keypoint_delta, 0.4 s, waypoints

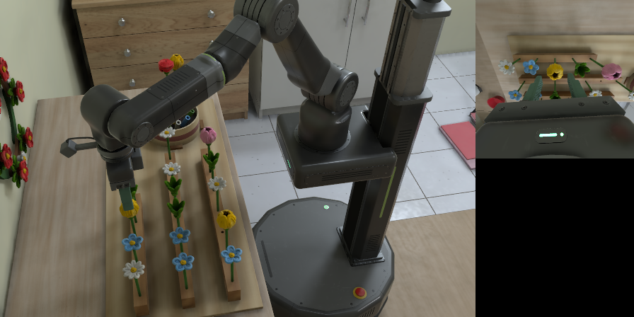R -234 805 730, 0 100 0, -26 0 97, 51. Base. Camera 1030, 0 69 72, 100 0 0

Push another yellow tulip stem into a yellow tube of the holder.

R501542500500501500500501500 B500500500
